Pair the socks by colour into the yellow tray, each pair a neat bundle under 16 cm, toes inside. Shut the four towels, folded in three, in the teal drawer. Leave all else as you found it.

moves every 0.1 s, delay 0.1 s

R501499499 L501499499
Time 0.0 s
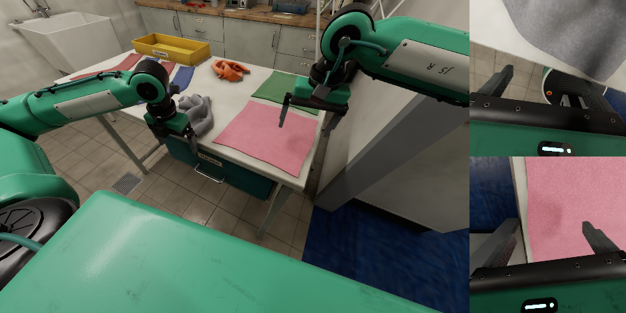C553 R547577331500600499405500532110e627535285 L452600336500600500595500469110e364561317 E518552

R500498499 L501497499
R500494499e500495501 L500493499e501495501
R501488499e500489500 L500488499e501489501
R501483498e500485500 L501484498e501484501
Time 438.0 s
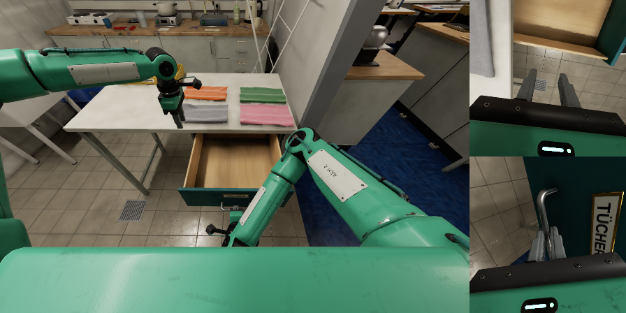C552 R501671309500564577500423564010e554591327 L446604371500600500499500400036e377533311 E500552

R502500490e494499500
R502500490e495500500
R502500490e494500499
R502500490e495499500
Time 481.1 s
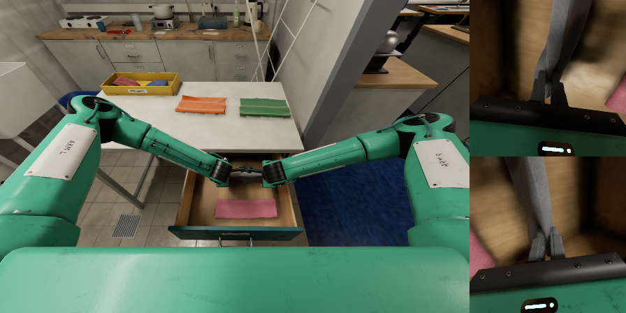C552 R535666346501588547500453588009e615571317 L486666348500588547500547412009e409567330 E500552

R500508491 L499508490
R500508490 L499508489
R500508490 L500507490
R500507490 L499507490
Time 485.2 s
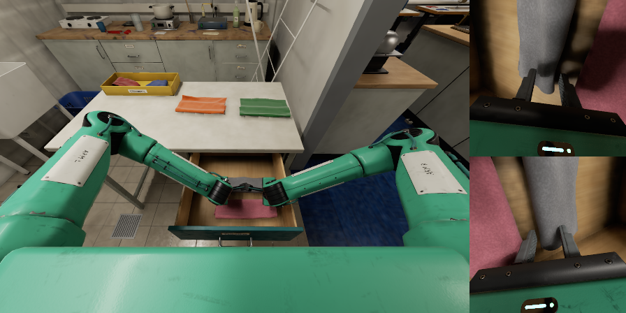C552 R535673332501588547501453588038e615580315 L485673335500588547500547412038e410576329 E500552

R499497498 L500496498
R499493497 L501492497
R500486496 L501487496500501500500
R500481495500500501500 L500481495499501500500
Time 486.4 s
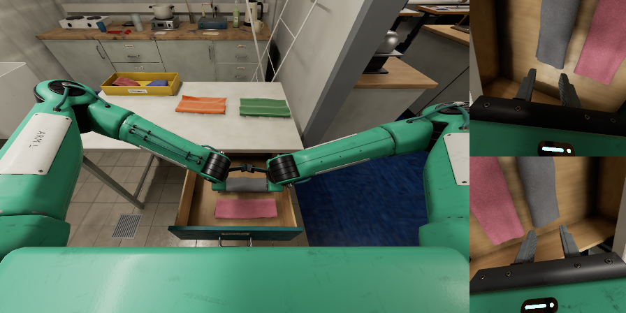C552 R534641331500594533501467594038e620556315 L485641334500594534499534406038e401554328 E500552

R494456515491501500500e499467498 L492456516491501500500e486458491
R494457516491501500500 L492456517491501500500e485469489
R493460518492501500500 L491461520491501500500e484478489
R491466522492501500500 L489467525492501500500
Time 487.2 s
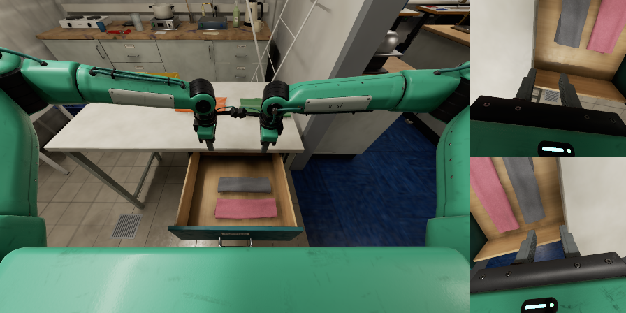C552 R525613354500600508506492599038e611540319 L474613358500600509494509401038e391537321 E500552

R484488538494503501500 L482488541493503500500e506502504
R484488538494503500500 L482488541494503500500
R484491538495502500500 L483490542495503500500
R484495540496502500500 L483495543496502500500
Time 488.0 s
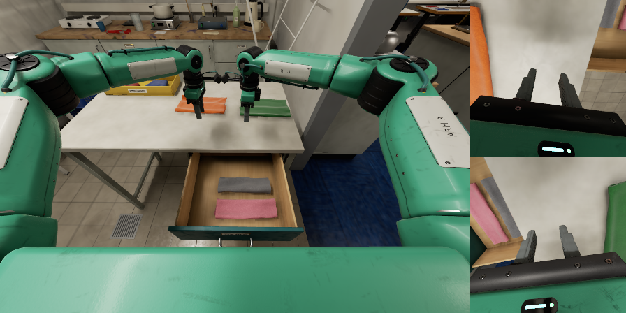C552 R511609391499600496511504599038e581545331 L459609397500600496488496401038e402543327 E500552

R485505545501500500500 L485505545
R486505543 L486505544e543516514
R489504534 L489504535e544512512
R492502523 L493502524
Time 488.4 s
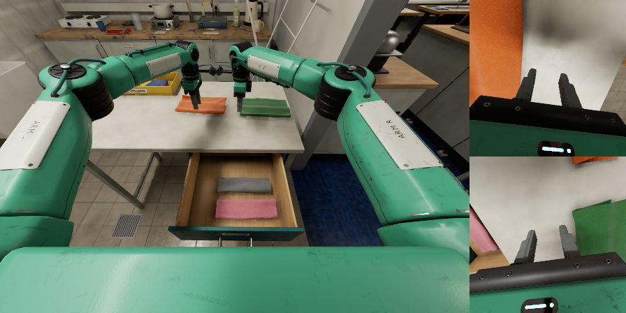C552 R505611409499600495511505599038e556551333 L453612416500600496489496401038e418548331 E500552

R497500511 L497500511
L500499502
R502499498
hold
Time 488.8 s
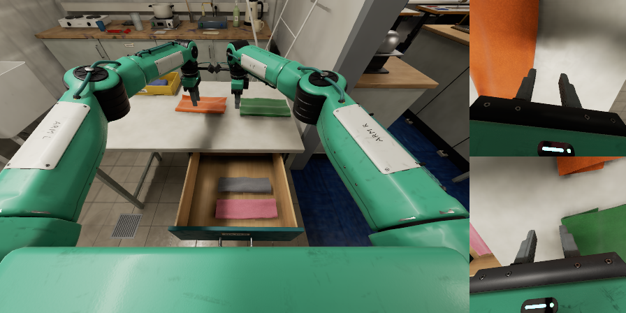C552 R504612413499600496511504599038e549552333 L452612419500600497489497401038e422549333 E500552

hold
L500499498500500500500
R502499497
hold
hold
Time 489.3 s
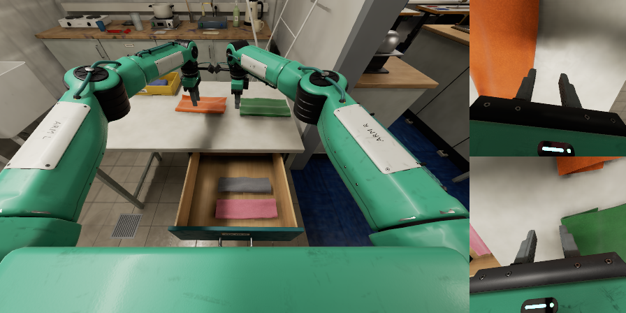C552 R504612413500600497511503599038e550552333 L452612419500600497489497401038e422549333 E500552

hold
hold
B503502500
B511508500
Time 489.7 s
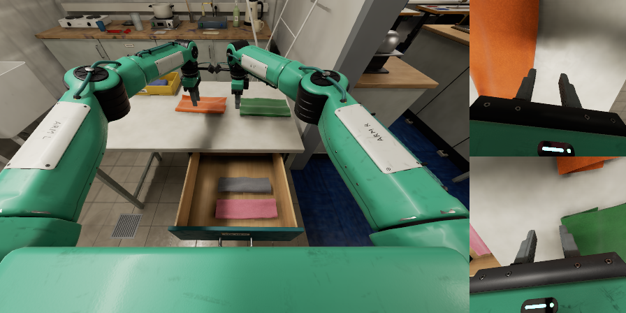C552 R504612413499600497511503599038e550552333 L451612420500600497489497401038e422549333 E500552

B521517500
B530524501
B537529501
B541532501
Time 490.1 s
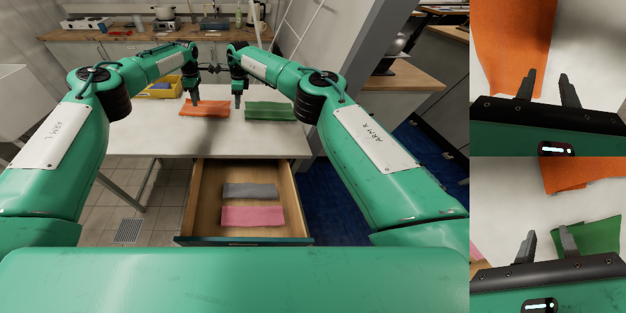C552 R504612413499600497511503599038e549552333 L451612420500600497489496401038e423550333 E500552

B540532501
B536529501
B530524501
B521516501
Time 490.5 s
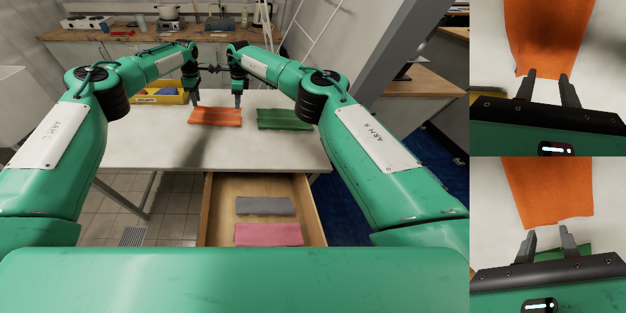C552 R504612413500600497511503599038e551552332 L452612419500600496489496401038e423549332 E500552

B510507501
L503497496
hold
hold
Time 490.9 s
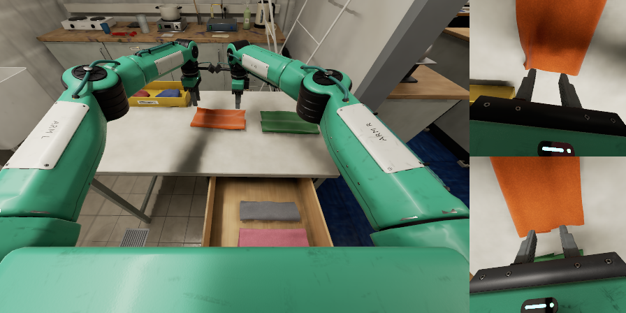C552 R504611413499600497511503599038e551552333 L452611419500600497489497401038e421549333 E500552

hold
hold
hold
hold
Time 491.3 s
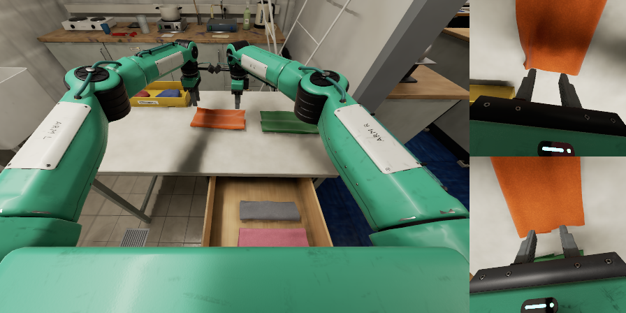C552 R504612413500600497511503599038e550552332 L452612419500600496489496401038e423549332 E500552

hold
hold
R501503498500500500522 L501503498500500500518
R501508498 L501507497
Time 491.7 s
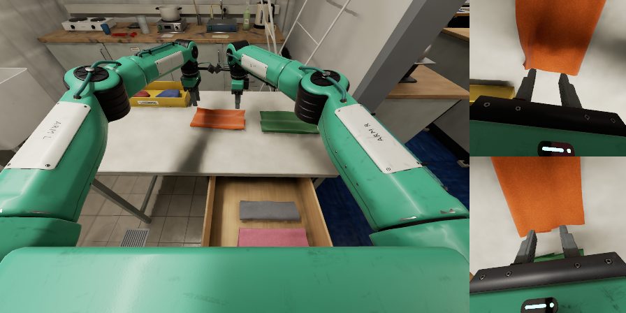C552 R504612413500600497511503599050e550552333 L452613419500600497489497401048e422550333 E500552

R502512497 L502512497
R503515497 L502515498
R503517498 L502516497
R502517498 L502516497
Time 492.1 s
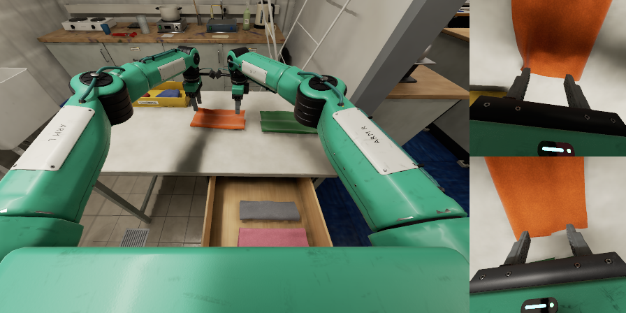C552 R505619413500600497511503599060e550556333 L452619419500600496489496401056e422553333 E500552

R502515497500501500500 L501515497
R502514497 L501514498
R502512498 L501512498
R501511498 L501511497
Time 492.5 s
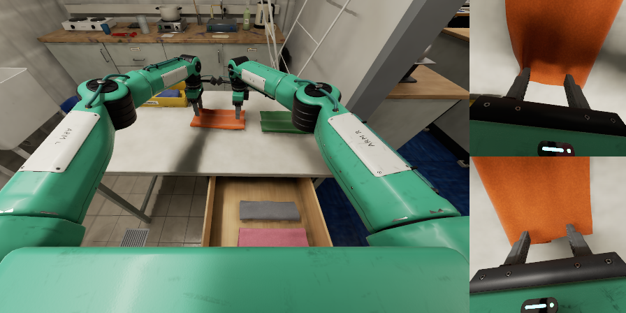C552 R505626413500600496512504599060e549560332 L453626419500600496489496401056e423557333 E500552

R501509497 L500509497
R501506497 L500506498
hold
L501499498
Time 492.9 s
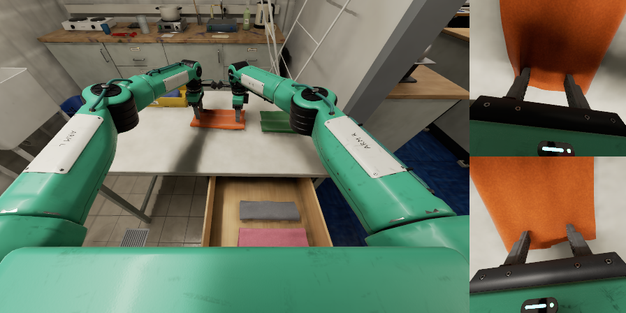C552 R505629413500600496512504599060e549562332 L453629419500600496488496401056e423559333 E500552

hold
R501499497
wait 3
L501498497
hold
hold
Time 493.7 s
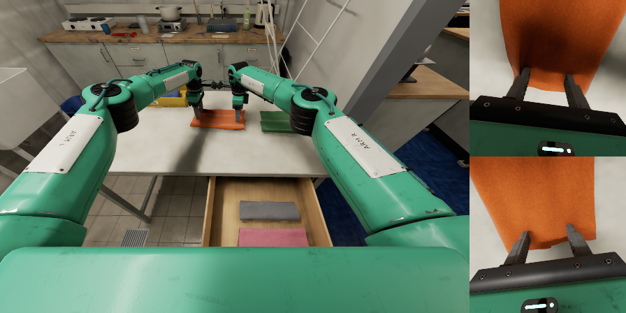C552 R505629413500600496512504599060e549562332 L453629419500600496489496401056e423559333 E500552

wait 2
R501501497 L501501498
R501502497 L501503497
R501503498 L500503497
R501502498 L500503498
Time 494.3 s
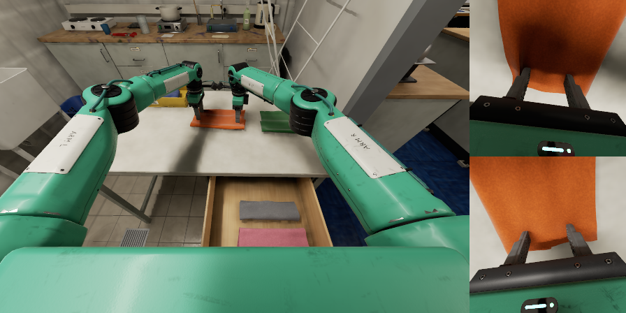C552 R505631413500600496512504599060e548562332 L453630418500600497488497401056e423560333 E500552

R501502497 L500503498
R501503497 L501503498
R501503497 L500503498
R501503497 L500503498
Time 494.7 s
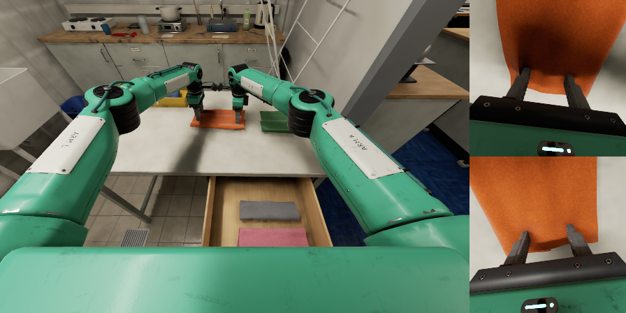C552 R505632413500600497512503599060e548563333 L453631419500600497488497401056e424561333 E500552

hold
L500503498
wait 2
R501503497500500500490 L500503498500500500490
R501503497500500500490 L500503498500500500490
R501503498500500500490 L500503498500500500490
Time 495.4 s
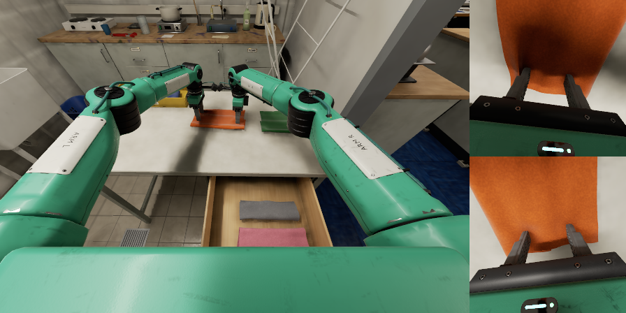C552 R505632413500600497512503599050e548563333 L453631419500600496488496401047e424561334 E500552

R501503498500500500490 L500504498500500500490
R501503498500500500490 L500504498500500500490
R501503498500500500490 L500503499500500500490
R501503498500500500490 L500503499500500500490
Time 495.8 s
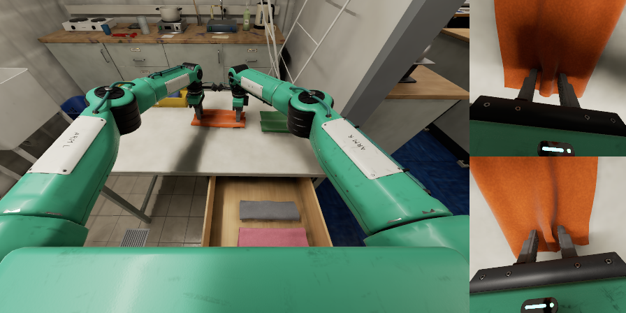C552 R505632413499600496512504599031e547563333 L453631419500600496488496401028e424561334 E500552

R501503499500500500490 L500504499501500500490
R501503499501500500490 L500504499501500500490
R501503498501500500490 L500503499500500500491
R501504498500500500493 L500503499500500500492
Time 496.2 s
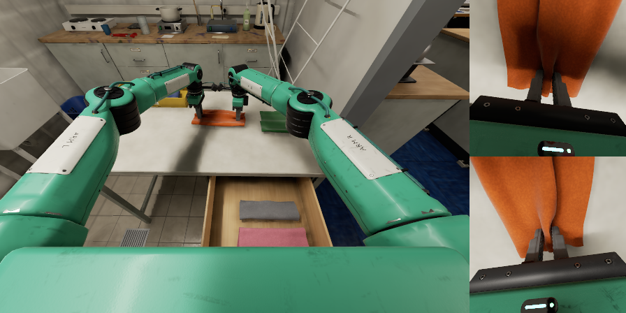C552 R505632414499600497512503599014e548563333 L453631419500600496488496401013e424561334 E500552

R501503498500500500493 L500504499501500500494
R501504498500500500494 L500503499501500500494
R502504498500500500495 L500503499500500500494
hold
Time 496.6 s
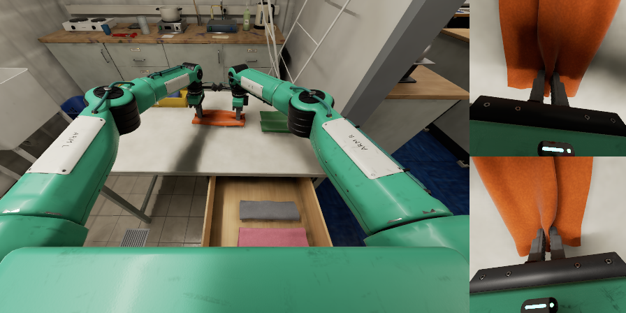C552 R505631413499600497511504599009e548563333 L453631419500600497488497401011e424561334 E500552

R502503499
hold
hold
hold
